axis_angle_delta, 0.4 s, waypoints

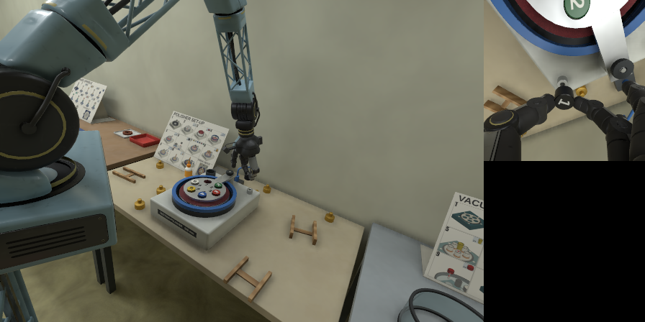R 694 257 183, 23 1 -97, 11 99 3, 25, tips 0 -25 175, 30 95 176, 0 23 177, -30 95 177. Base. Camera 162 -456 630, 52 75 -41, 85 -51 13

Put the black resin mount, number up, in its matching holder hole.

position: -14.1 7.4 2.2; rotation: 0.02 0.00 -1.00 17.5; gripper: 1.0; thumb: 0.0 2.0 -0.8; index: 0.0 0.0 0.0; middle: 0.0 -3.2 -1.4; ring: 0.0 0.0 0.0
